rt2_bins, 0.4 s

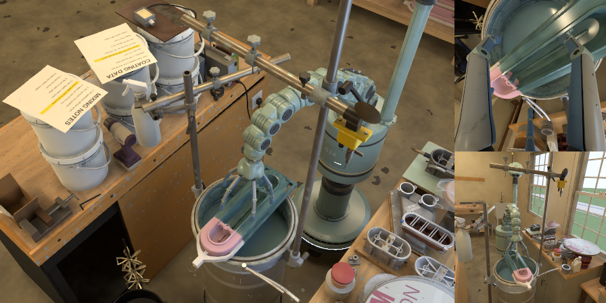R 657 -89 83, 20 0 -98, 0 100 0, 182, tips 0 -99 192, 95 -31 192, 58 80 192, -58 80 192, -94 -31 192. Camera 1443 519 1525, -49 -42 -76, -64 77 -2

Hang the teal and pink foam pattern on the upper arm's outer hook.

0 152 133 106 129 140 130 14 128 130 128 124 129 128 126 124 128 130 124 128 132 129 128
